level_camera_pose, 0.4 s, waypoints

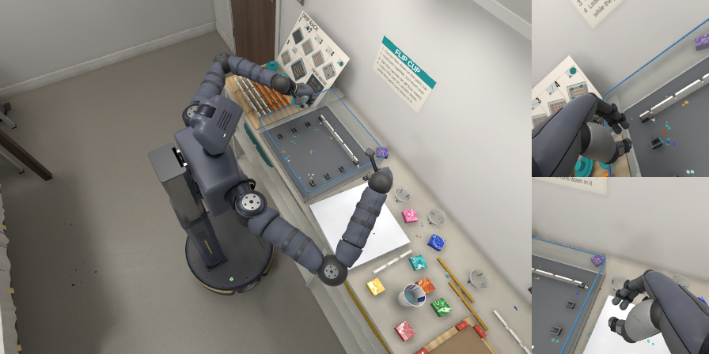R 392 1057 607, -28 89 37, 91 12 40, 18, tips 15 30 124, 23 63 126, 6 63 126, -10 40 66, -21 39 60. L 182 1121 1032, 14 99 6, -86 15 -49, 13, tips 15 -33 125, 24 -61 126, 6 -61 125, -10 -41 64, -22 -39 59. Base. Camera 1274, 0 87 50, 100 0 0
R598764402472589537591512540018t500500500i500500500m500500500r500500500l500500500 L546780508514599506414515451013t500500500i500500500m500500500r500500500l500500500 B500500500

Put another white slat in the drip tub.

R598764402472589536591512540018 L514781526521597511414524454014i501500500r500501502l501500499
